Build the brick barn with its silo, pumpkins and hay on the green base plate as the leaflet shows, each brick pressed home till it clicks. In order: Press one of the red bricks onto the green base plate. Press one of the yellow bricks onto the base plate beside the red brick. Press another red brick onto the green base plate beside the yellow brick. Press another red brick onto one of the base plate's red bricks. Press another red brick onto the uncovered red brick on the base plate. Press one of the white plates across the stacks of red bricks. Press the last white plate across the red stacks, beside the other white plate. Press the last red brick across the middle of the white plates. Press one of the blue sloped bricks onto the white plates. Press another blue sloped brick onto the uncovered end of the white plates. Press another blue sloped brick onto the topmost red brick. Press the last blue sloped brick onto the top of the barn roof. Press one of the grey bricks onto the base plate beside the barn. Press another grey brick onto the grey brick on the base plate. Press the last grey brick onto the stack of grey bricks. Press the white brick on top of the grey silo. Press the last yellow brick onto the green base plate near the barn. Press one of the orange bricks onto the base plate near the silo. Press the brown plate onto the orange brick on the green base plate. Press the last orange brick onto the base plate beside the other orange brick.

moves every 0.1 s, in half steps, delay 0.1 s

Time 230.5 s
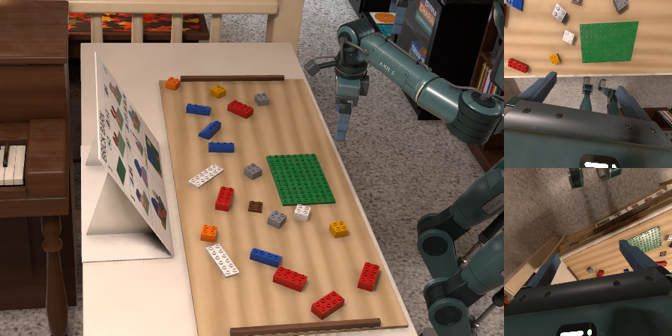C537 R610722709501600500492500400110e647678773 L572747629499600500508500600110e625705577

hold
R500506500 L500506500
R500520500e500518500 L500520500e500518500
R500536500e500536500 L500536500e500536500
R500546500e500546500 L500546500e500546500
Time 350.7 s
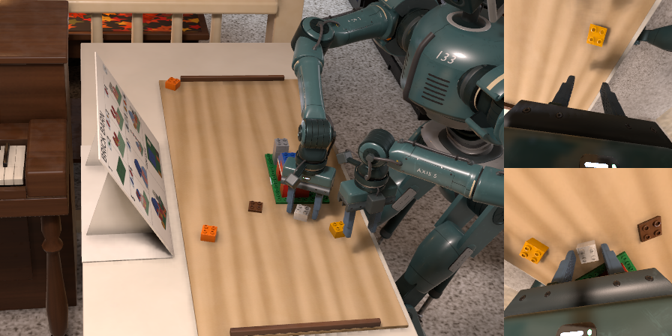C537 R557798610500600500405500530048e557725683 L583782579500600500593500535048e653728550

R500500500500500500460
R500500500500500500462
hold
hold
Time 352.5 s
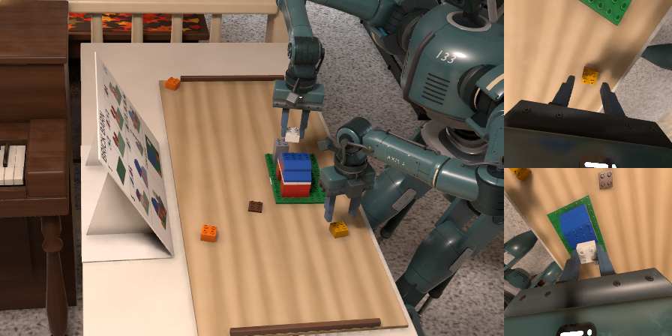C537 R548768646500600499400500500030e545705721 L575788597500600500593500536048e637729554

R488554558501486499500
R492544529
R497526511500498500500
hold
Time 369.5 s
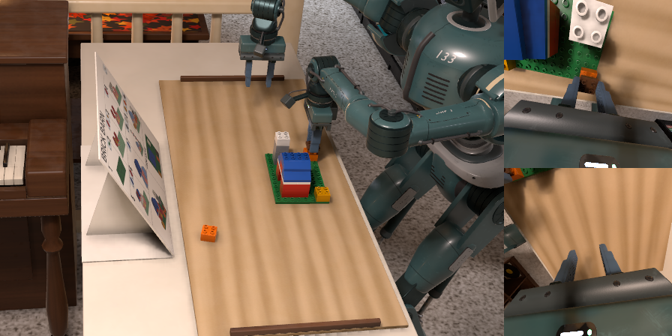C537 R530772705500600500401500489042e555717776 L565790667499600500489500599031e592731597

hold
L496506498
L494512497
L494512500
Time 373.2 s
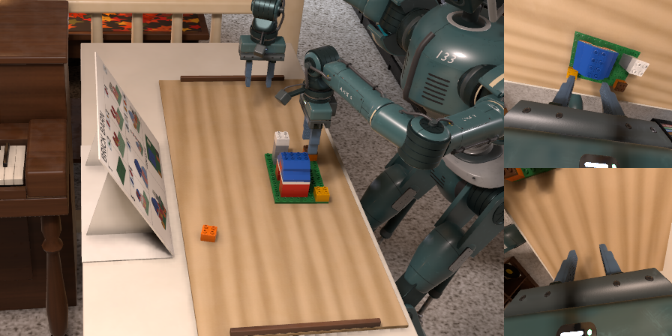C537 R530772705500600500401500489042e555717776 L558767632500600501484499599048e605721576

L477512372499494499500e547508454
L479518373499496501500e549508458
L479522373499494501500
L479522373
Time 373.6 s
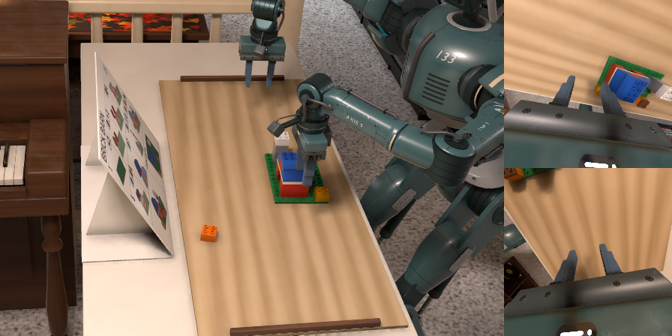C537 R530773705500600500401500489042e555717776 L553770605500600500480500598048e616723566

L479526373500494500500
L478530376500494500500
L478532376499494501500
L478536379499496501500e501512499
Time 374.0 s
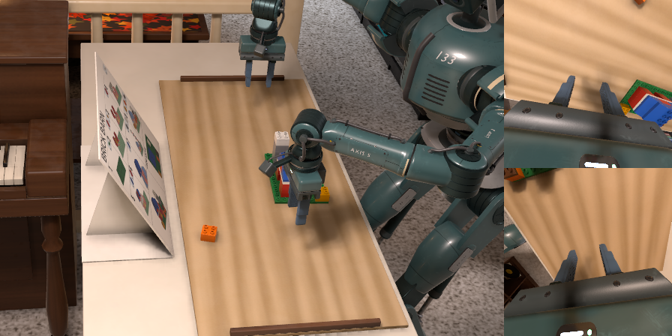C537 R530772705500600500401500489042e555717776 L549775578500600501476499597048e621726562

L478540382499496501500e490510507
L480540396499496501500
L485542416
L488536443499498501500
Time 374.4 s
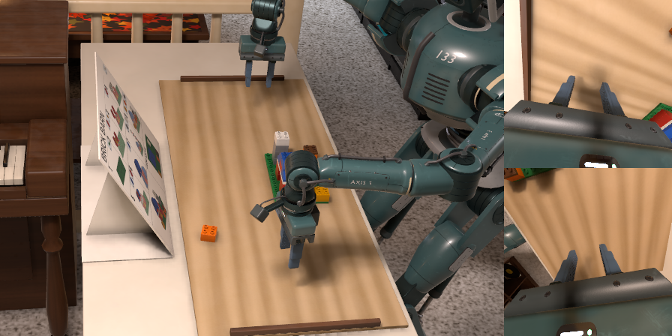C537 R530772705500600500401500489042e555717776 L545784554500600501473499596048e620729562

L492530467
L493516487
L497506497
hold
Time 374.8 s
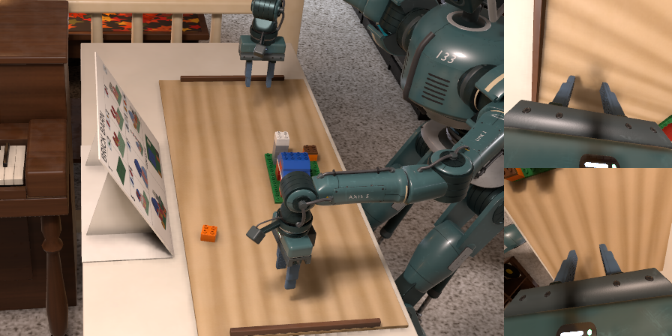C537 R530772705500600500401500489042e555717776 L543789548500600500473500596048e617732565

hold
hold
hold
B500501496
B500504484
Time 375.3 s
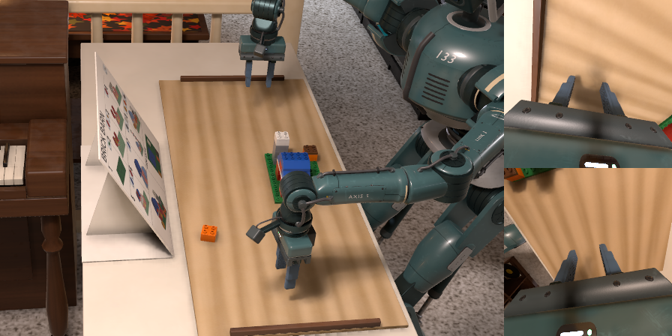C537 R530772705500600500401500489042e555717776 L543789548500600500473500596048e617732565

B500508468
B501512452
B501516440
B501518432
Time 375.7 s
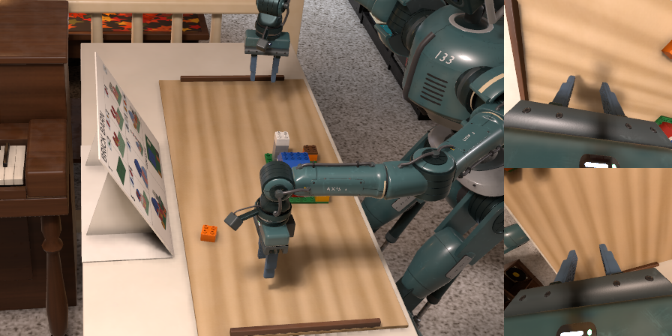C537 R534772715500600500400500499042e564717781 L531789557500600500483500599048e608732565

B501518429
B502517431
B501515438
B501513450
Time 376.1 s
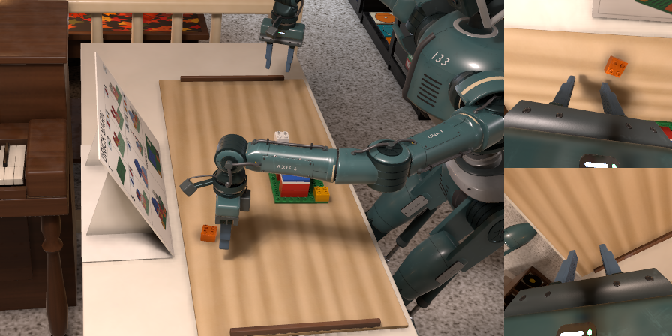C537 R545772731500600500402500519042e588717789 L510789577500600500503500600048e588732570

B500509464
B500505481
hold
hold
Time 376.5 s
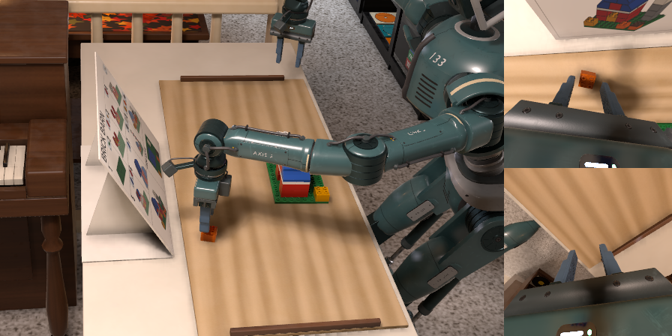C537 R551772737500600500404500528042e602717792 L502789587500600500512500599048e576732574

hold
hold
L500502500
L504514499
L510528499
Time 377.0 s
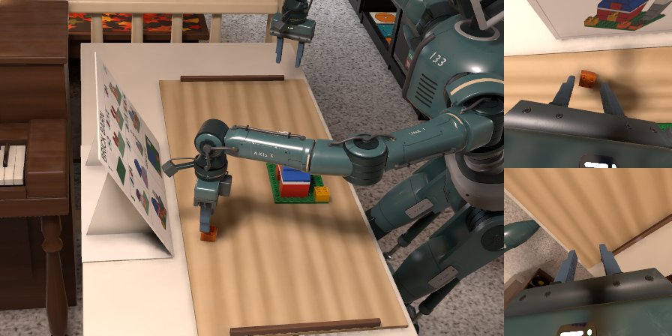C537 R551772737500600500404500528042e601717792 L502789587500600500512500599048e577732574

L509536498
L504534499
L500526500
L499516501
